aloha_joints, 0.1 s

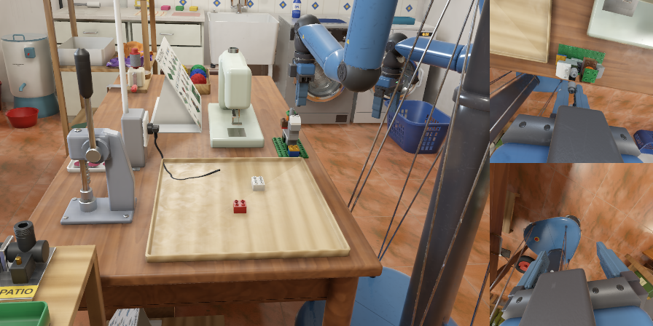R joints 2 -29 121 0 -91 -2, 253 -223 881, 0 0 -100, 0 -100 0, 94. L joints -27 0 107 0 -107 79, 393 59 937, 0 1 -100, 79 -61 -1, 15. Torso joints 805. Base. Camera -458 1115 1353, 65 -63 -43, -68 -73 4
[-0.464, -0.004, 1.860, -0.005, -1.861, 1.379, 0.15, 0.037, -0.513, 2.105, 0.000, -1.592, -0.037, 1.00, 0.805, 0.000, 0.000, 0.000]

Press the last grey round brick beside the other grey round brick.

[-0.466, -0.007, 1.852, -0.002, -1.847, 1.381, 0.07, 0.039, -0.513, 2.105, 0.000, -1.592, -0.039, 1.00, 0.805, 0.000, 0.000, 0.000]
